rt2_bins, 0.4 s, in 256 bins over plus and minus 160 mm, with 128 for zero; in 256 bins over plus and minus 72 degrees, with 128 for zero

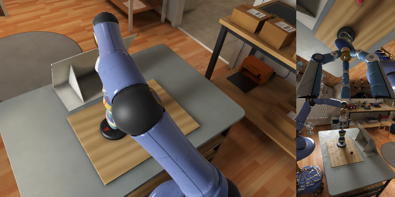R 543 -118 270, 0 0 -100, -100 7 0, 25, tips 0 -20 146, 19 10 146, -17 11 145. Base. Camera 115 278 861, 37 -56 -74, -79 -61 6

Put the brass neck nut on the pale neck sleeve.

0 127 128 128 128 128 106 200 128 124 129 132 130 128 124 131 129 128 128 128
